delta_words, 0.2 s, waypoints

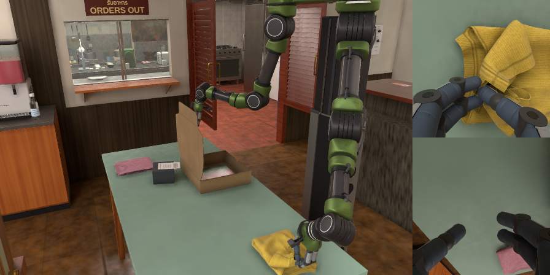R -84 619 1943, -22 97 -10, 16 -6 -98, 37, tips 0 -27 146, 12 27 147, -12 27 147. L 291 758 887, -15 96 22, -37 -26 89, 0, tips 0 5 145, 12 -8 146, -12 -4 145. Base. Camera 805, -1 34 94, 100 2 0

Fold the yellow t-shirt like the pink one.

R right 0 tipaway 0 open 1t500500500i500500500m500500500 L up 1 near 1 tipaway 0t500475484i500520490m500516491 B500500500
